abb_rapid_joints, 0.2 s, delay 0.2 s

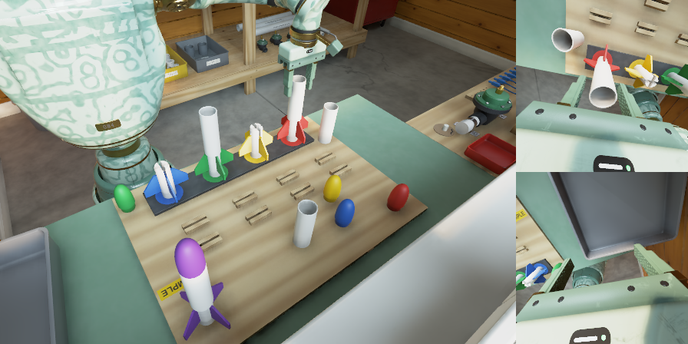R joints 115 51 -101 106 -114 108 -161, 478 -254 249, 0 0 -100, 0 -100 0, 110. L joints 137 108 -120 126 130 -127 74, 298 476 194, 0 0 -100, 14 -99 0, 57. Torso joints 305. Base. Camera 910 68 620, -63 30 -71, 43 90 1
T_ROB_R: MoveAbsJ [114.7,51.4,-101.4,105.9,-114.3,107.7,-161.1], vmax, fine, tool0;
T_ROB_R: g_MoveTo 110.0;
T_ROB_L: MoveAbsJ [136.5,108.4,-120.3,125.8,130.0,-127.3,73.6], vmax, fine, tool0;
T_ROB_L: g_MoveTo 57.2;
Set_torso [305.5];
Set_base [0.0,0.0,0.0];

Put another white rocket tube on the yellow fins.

T_ROB_R: MoveAbsJ [114.7,51.3,-101.4,105.9,-114.3,107.7,-161.1], vmax, fine, tool0;
T_ROB_L: MoveAbsJ [130.5,104.3,-105.5,122.8,144.3,-137.2,80.2], vmax, fine, tool0;
Set_base [0.1,0.0,0.0];
